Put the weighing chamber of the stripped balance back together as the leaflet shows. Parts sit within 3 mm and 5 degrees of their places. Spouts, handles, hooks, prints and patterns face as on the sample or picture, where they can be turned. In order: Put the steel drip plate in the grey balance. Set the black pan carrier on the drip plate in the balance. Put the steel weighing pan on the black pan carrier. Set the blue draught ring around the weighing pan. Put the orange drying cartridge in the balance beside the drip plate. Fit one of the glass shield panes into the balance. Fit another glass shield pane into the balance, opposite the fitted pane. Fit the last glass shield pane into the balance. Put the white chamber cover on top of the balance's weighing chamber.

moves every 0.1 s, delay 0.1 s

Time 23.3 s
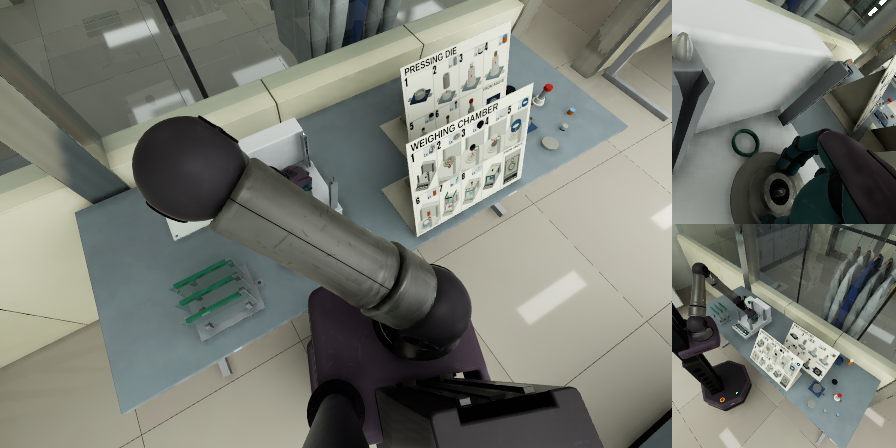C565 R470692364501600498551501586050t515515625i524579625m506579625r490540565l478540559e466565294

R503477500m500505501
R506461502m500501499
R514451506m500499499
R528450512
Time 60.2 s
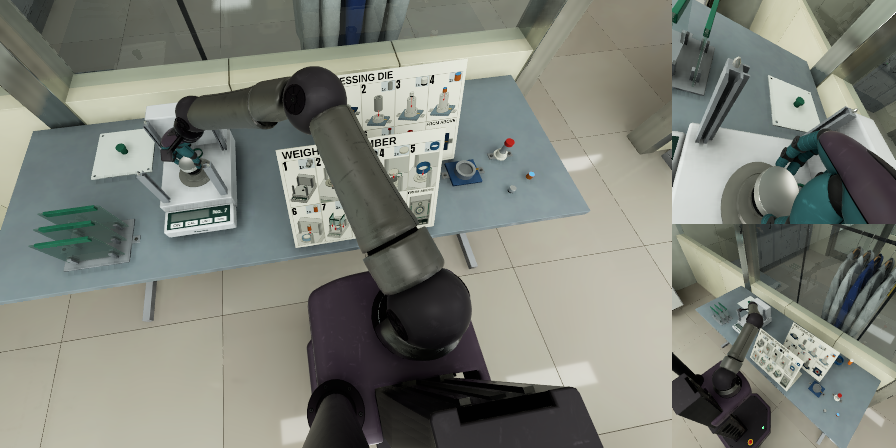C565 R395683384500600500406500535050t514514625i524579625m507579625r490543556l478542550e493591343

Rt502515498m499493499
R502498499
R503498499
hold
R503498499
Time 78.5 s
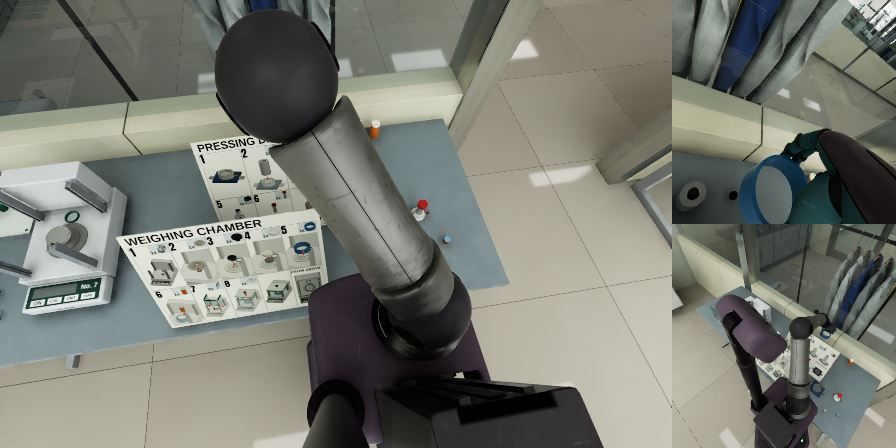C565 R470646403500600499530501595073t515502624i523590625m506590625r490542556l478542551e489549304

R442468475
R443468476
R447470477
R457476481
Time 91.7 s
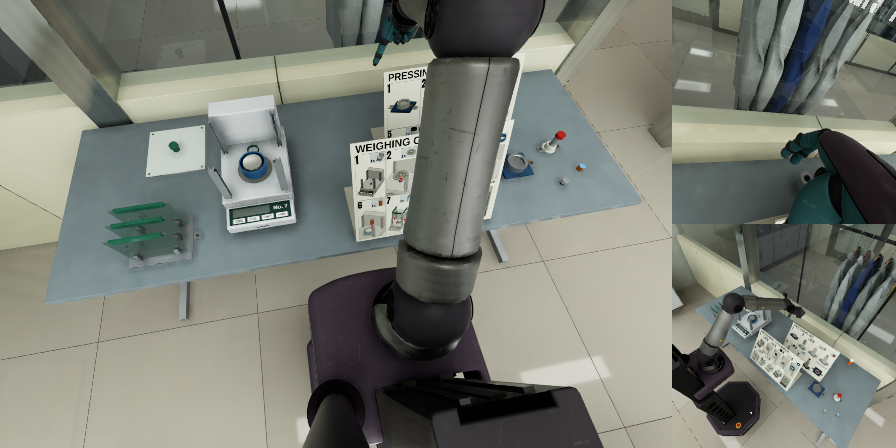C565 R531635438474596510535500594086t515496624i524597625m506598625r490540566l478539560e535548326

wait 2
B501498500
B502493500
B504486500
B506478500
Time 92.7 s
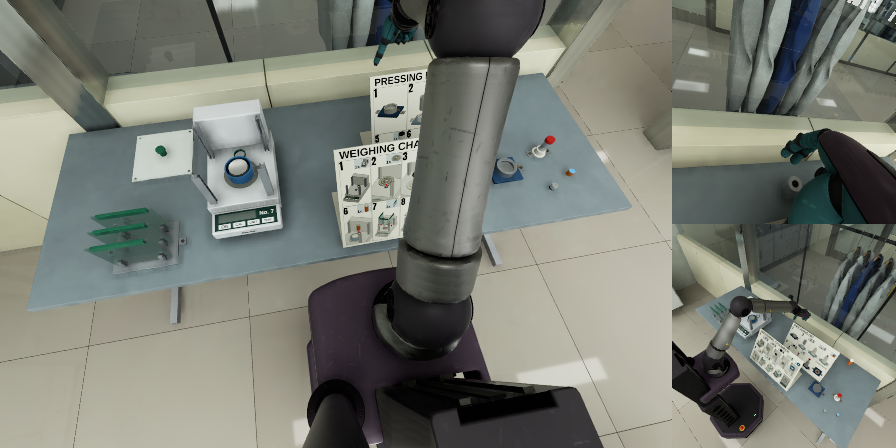C565 R531635438475596510535500594086t515496624i524597625m506598625r490540566l478539560e535548326

B516447500
B517443500
B518439500
R501499499 B519436501
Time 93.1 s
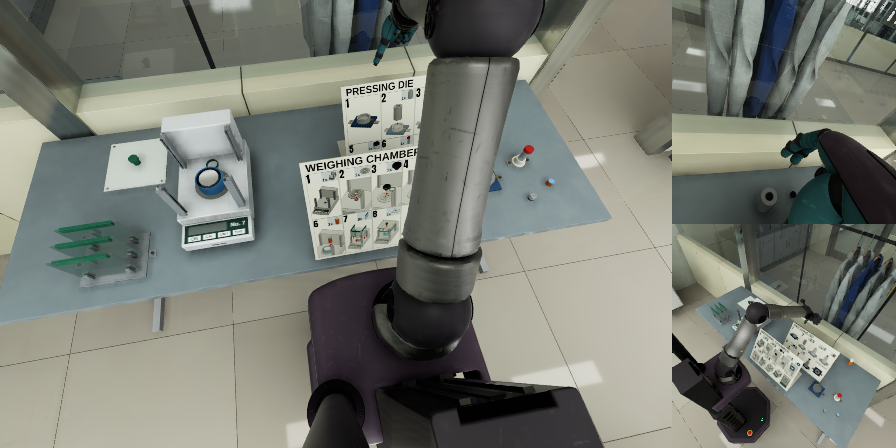C565 R531635438475596510535500594086t515496624i524597625m506598625r490540566l478539560e535548326

B519434501
B520433500
B520432500
B520431500
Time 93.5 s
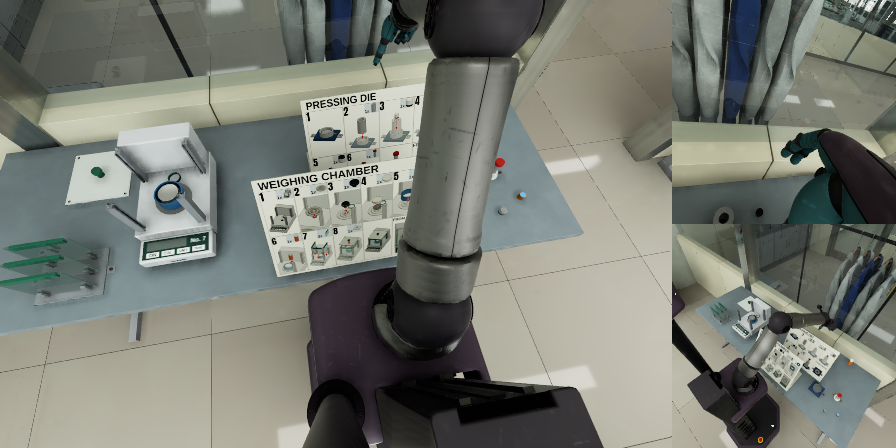C565 R531635438474596510535500594086t515496624i524597625m506598625r490540566l478539560e535548326

B520432501
B520434500
B519436500
B517439500
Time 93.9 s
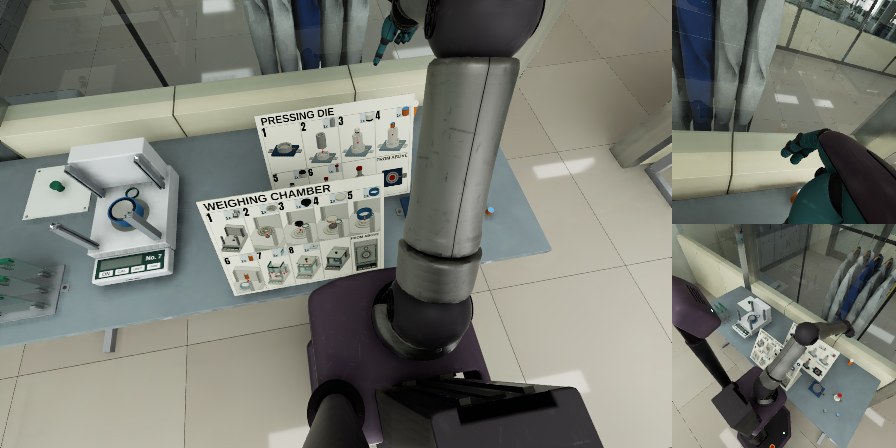C565 R531635438474596510535500594086t515496624i524597625m506598625r490540566l478539560e534548326

B516443501
B515448501
B514454500
B512459500
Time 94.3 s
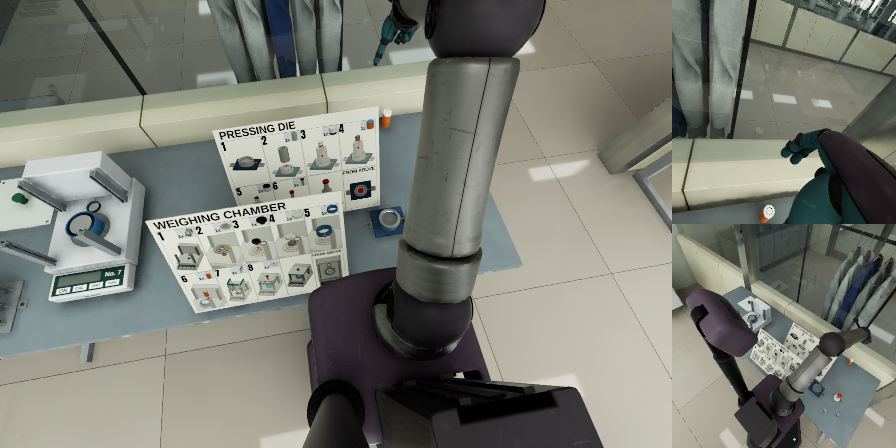C565 R531635438474596510535500594086t515496624i524597625m506598625r490540566l478539560e534548326

B510465500
B508472500
B507479500
B505486500
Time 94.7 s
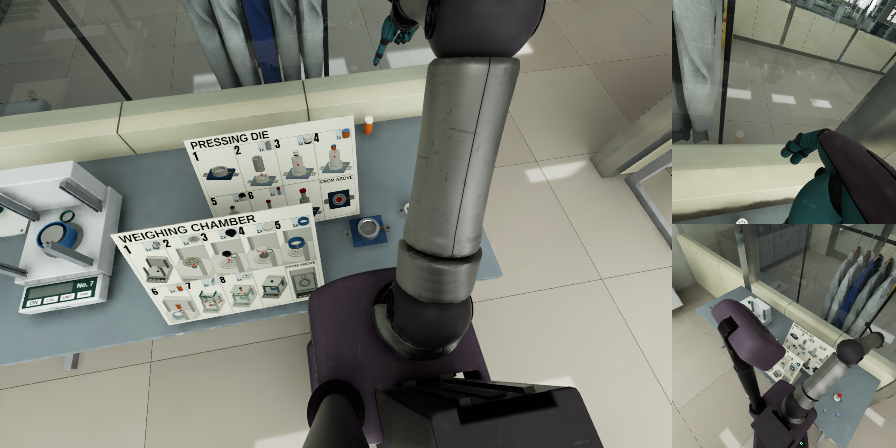C565 R530635438474596510535500594086t515496624i524597625m506598625r490540566l478539560e534548325

B502493500
hold
hold
hold
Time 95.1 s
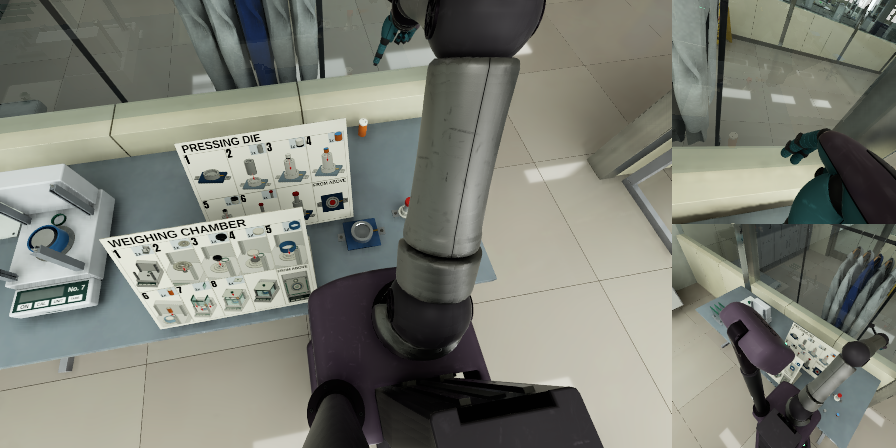C565 R531635438474596510535500594086t515496624i524597625m506598625r490540566l478539560e534548325

hold
hold
hold
hold
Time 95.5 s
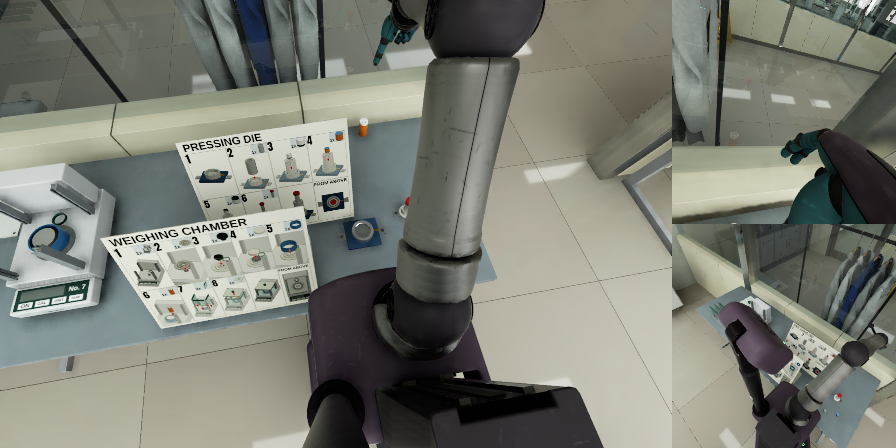C565 R531635438474596510535500594086t515496624i524597625m506598625r490540566l478539560e535548326

R499508499t500508500i500491500m500492500
R498518499t500512500i500487500m500488500
R496533499t500512500i500488500m500488500
R495545499t499511500i500488500m500488500
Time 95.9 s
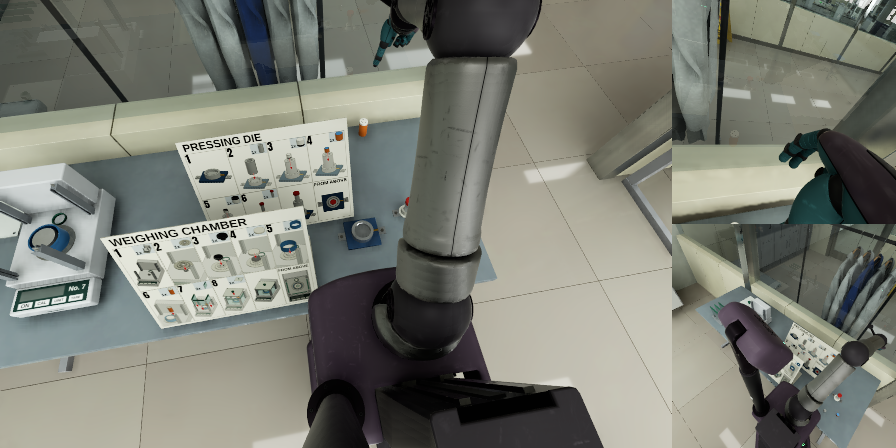C565 R530638438474596510535500594068t516505625i523587625m506589625r490540566l478539560e535549327

R493556498t499511500i500488500m500488500
R492562498t500510500i500495500m500490500
R492565498500499500500t500503500i500495500
R492567498t500503500
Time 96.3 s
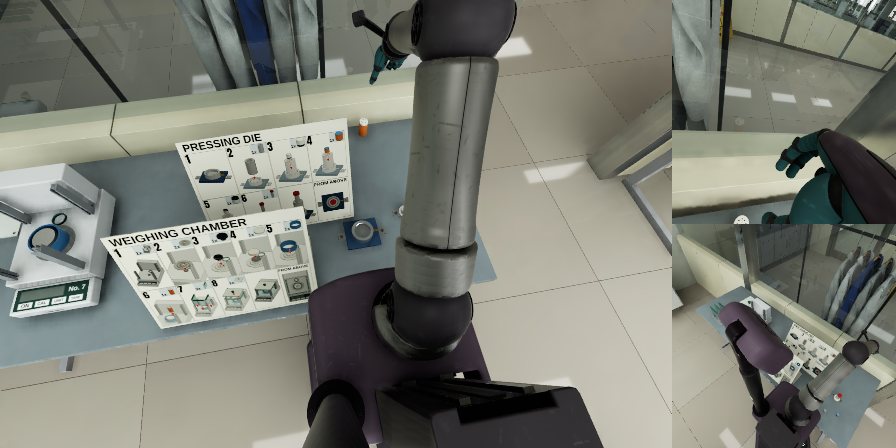C565 R528656438474596510535500594044t515517625i524576625m506575626r490540566l478539560e534555333

R492568498t500499500i500499500
R492567498t500505499i500498500m500497499r500500499l501500499
R493563498t500502500i500499500m500499500r500501500l501500500
R495557498t500504500i500498500m500498500r500500499
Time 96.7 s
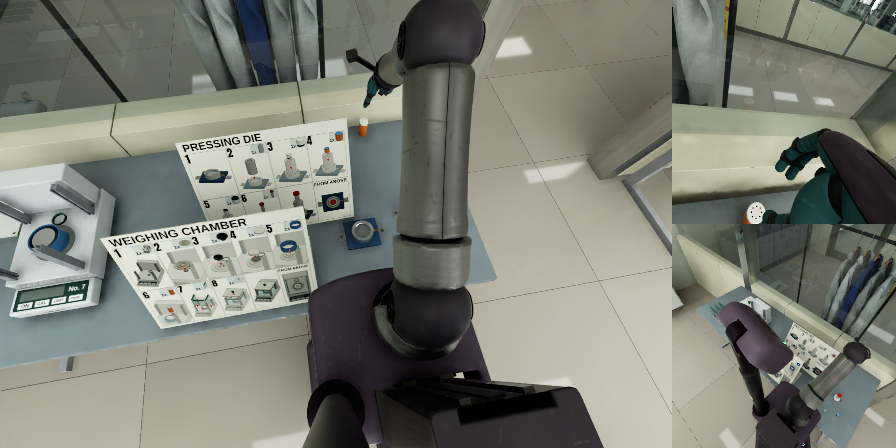C565 R525677438474596509534500594039t515519624i523574625m506573625r490540566l479539559e532565341

R497546498t500500501i501500500m500501500r500500501
R498534498i500501500
R499520499t500499500i500501500
hold
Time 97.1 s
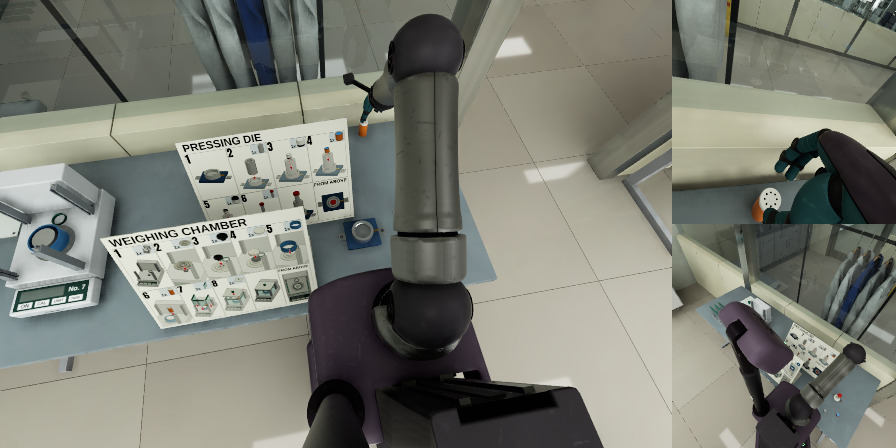C565 R524692438474596509534500594039t515520625i524574625m506573625r490540566l479539559e531575347

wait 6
R500500499
hold
hold
R500505499
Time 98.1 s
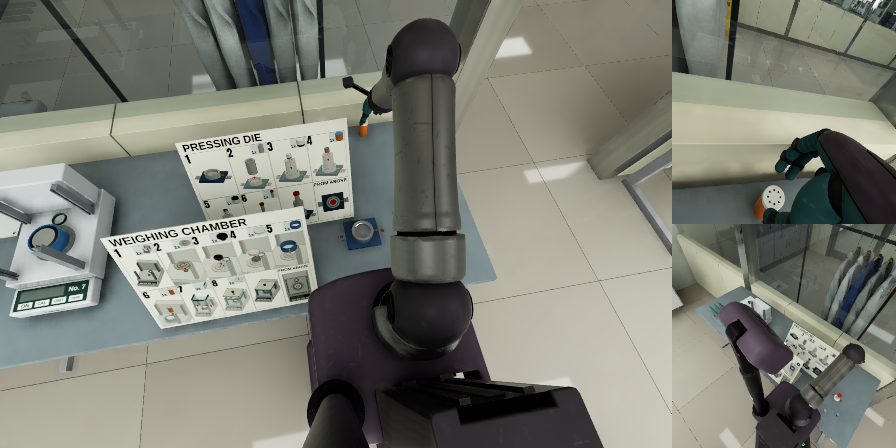C565 R524693438474596509534500594039t515520625i524574625m506573625r490540566l479539560e531577349

R500511498
R500517498
R500519499
R501516499
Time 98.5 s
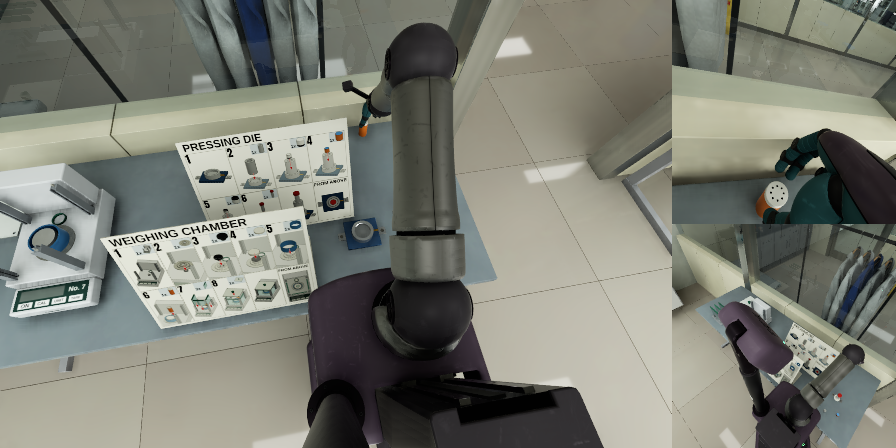C565 R524697438474596509534500594039t515520625i524574625m506573625r490540566l479539560e531579349

R501513499
hold
hold
hold
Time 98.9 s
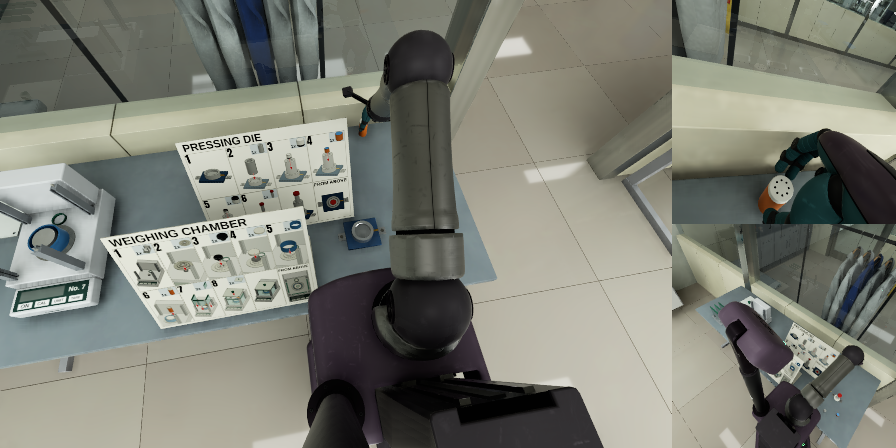C565 R524701438474596509534500594039t515520625i524574625m506573625r490540566l479539560e531583351

hold
Rt500506500i500495500m500496500
hold
Rt500506500i500495500m500496500
Rt500505500i500495500m500496500
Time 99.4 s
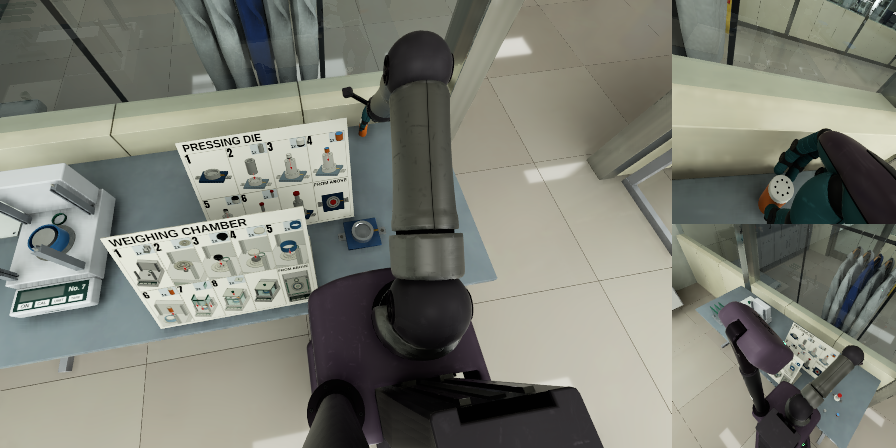C565 R524701438474596509534500594030t515525625i524570625m506570625r490540566l479539560e531583351

Rt500505500i500495500m500496500
Rt500505500i500495500m500496500
Rt500500499i500499500m500495500
Rt500504498i500498499m500499499r500500499
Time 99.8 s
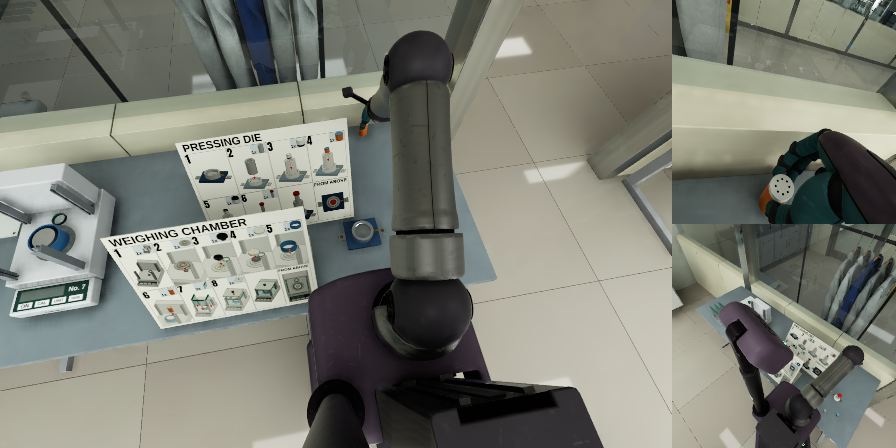C565 R524701438474596509534500594024t515528625i524566626m506567625r490540566l479539560e531583351

Rt501509498i499496499m500498499r500500497l500501498
Rt501512498i499496499l500500497
Rt501509498r500500497
Rm500497499r500500497l501500497
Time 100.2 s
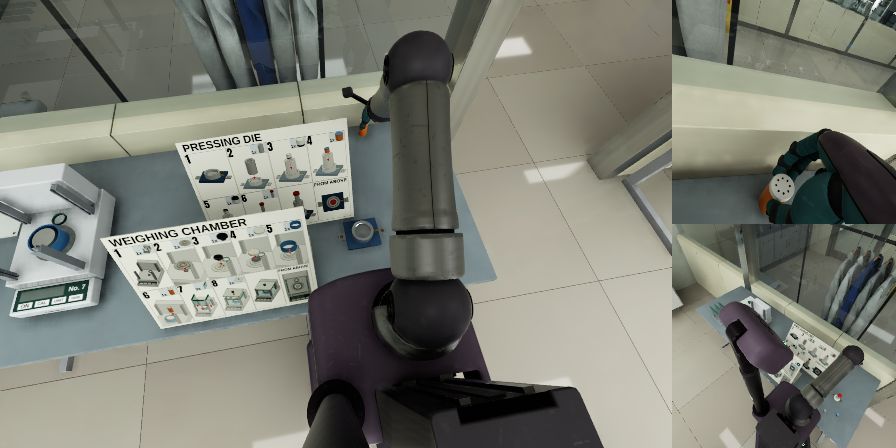C565 R524701438474596509534500594022t515529624i524566626m506567625r490540564l479539557e531583351

Rm500496499r500500497
Rr500500497l501501498
Rr500500497l500500498
Ri499495498m500496498l500500498
Rt500509498r500501497l500500498
